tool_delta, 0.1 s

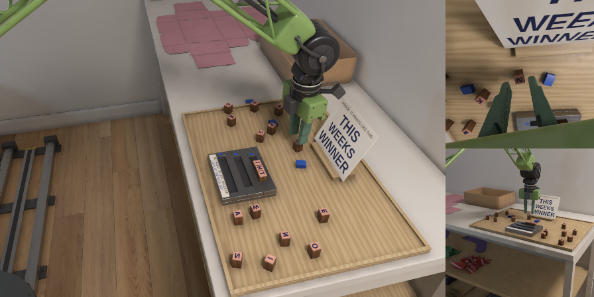R 180 604 740, 0 100 0, 41 0 -91, 30. Camera 651, 0 65 76, 100 1 0

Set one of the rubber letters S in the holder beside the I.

R500500499500500500500
